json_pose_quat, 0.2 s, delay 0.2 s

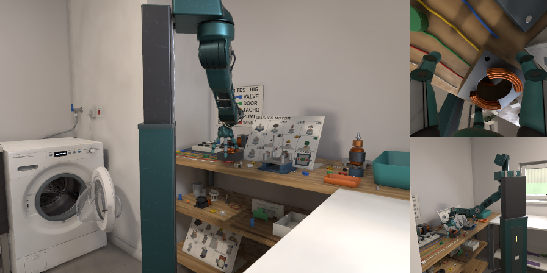R 205 549 51, 0 0 -100, 79 -61 0, 148, tips 0 -84 153, 73 42 153, -73 42 153. Base. Camera -28 -919 296, 8 99 -10, 100 -8 0
{"arm": {"position": [0.205, 0.549, 0.051], "rotation": [0.001, -0.897, -0.442, 0.002], "gripper": 0.148, "thumb": [0.000, -0.084, 0.153], "index": [0.073, 0.042, 0.153], "middle": [-0.073, 0.042, 0.153]}, "base": [0.000, 0.000, 0.000]}

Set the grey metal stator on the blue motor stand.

{"arm": {"position": [0.205, 0.549, 0.050], "rotation": [0.001, -0.897, -0.442, 0.001], "gripper": 0.140, "thumb": [0.000, -0.076, 0.153], "index": [0.066, 0.038, 0.153], "middle": [-0.066, 0.038, 0.153]}}
